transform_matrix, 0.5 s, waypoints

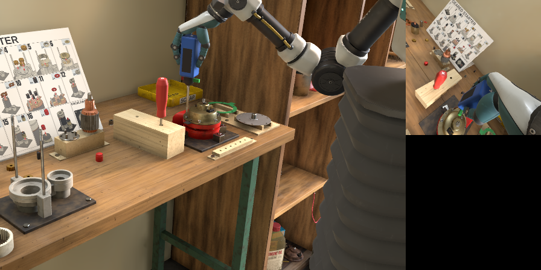R 503 -338 217, 2 4 -100, 98 -20 2, 36, tips 18 21 124, 21 72 125, 4 72 125, -13 68 121, -28 69 109. Base. Camera 351 975 557, 7 -92 -38, -99 -11 7
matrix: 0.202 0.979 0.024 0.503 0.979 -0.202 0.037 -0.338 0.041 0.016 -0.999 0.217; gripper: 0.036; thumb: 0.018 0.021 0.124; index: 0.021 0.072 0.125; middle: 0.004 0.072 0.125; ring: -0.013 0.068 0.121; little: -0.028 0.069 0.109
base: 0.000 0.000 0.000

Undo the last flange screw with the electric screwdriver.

matrix: 0.202 0.979 0.023 0.502 0.979 -0.203 0.037 -0.338 0.041 0.016 -0.999 0.198; gripper: 0.021; thumb: 0.018 0.054 0.113; index: 0.020 0.053 0.120; middle: 0.004 0.063 0.122; ring: -0.012 0.065 0.121
